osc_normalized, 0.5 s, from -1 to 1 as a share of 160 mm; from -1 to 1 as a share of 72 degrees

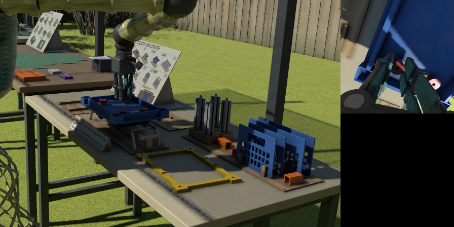R 608 72 129, 0 0 -100, -97 -23 0, 23. Base. Camera -112 -1554 562, 48 83 -27, 87 -49 5

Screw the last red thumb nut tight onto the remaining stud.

[-0.001, 0.009, -0.003, -0.004, -0.001, 0.368, 0.32, 0.000, 0.000, 0.000]
